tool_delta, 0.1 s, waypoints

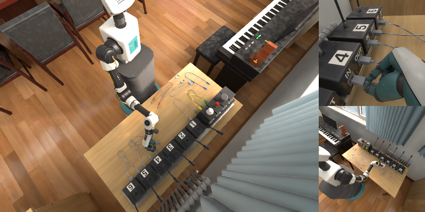R -43 1151 85, 48 71 -51, -73 0 -68, 0, tips 15 37 125, 16 54 126, 7 44 68, -9 40 61, -20 39 55. Base. Camera 1199, 0 94 35, 100 0 0

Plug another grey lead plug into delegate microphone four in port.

R508499506494500506500t502516495i503483494m500500497r500500498l500500498 B500500500
